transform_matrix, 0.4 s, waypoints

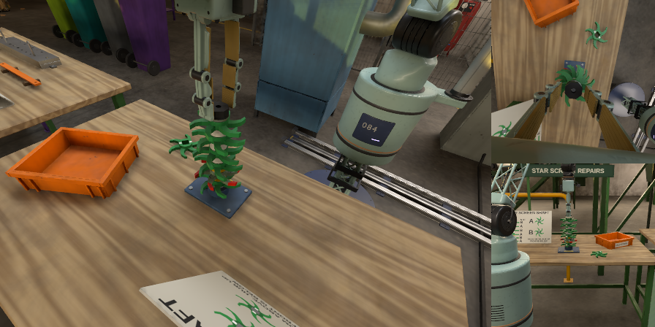R 743 -326 1084, 0 0 -100, -100 3 0, 63. Base. Camera 1098 -48 1320, -65 -36 -68, -54 84 8
matrix: -0.030 -1.000 0.003 0.743 -1.000 0.030 -0.002 -0.326 0.002 -0.003 -1.000 1.084; gripper: 0.063
base: 0.000 0.000 0.000

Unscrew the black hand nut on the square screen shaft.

matrix: -0.614 -0.789 0.002 0.742 -0.789 0.614 -0.004 -0.327 0.002 -0.004 -1.000 1.084
base: 0.000 0.001 0.001
